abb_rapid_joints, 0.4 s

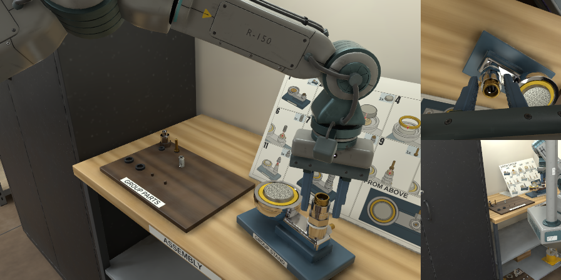R joints -14 60 -39 63 35 69 -74, 715 -53 120, -1 -1 -100, -78 63 0, 38. Torso joints 574. Camera 412 -429 468, 26 85 -45, 96 -29 0
MoveAbsJ [-14.0,59.5,-39.0,62.8,34.9,69.0,-73.7], vmax, fine, tool0;
g_MoveTo 38.1;
Set_torso [574.4];

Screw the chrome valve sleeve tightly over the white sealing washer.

MoveAbsJ [-9.4,56.6,-28.3,63.2,25.4,66.0,-123.9], vmax, fine, tool0;
